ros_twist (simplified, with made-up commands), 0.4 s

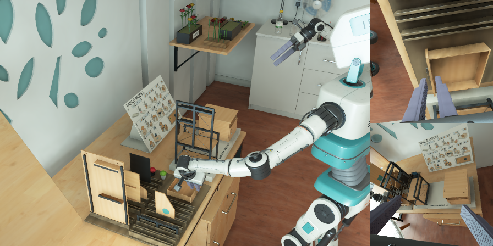R 505 -71 503, 38 65 -66, 35 -76 -55, 128. L 428 533 65, 20 -46 -86, 91 41 0, 19. Base. Camera -528 1500 1248, 62 -58 -52, -67 -74 2

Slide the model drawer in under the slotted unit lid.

right_twist: {linear: {x: 0.000, y: 0.000, z: 0.000}, angular: {x: 0.00, y: 0.00, z: 0.00}}
right_gripper: {position: 0.128}
left_twist: {linear: {x: 0.010, y: -0.022, z: -0.040}, angular: {x: 0.00, y: 0.00, z: 0.00}}
left_gripper: {position: 0.019}
cmd_vel: {linear: {x: 0.000, y: 0.000}, angular: {z: 0.000}}
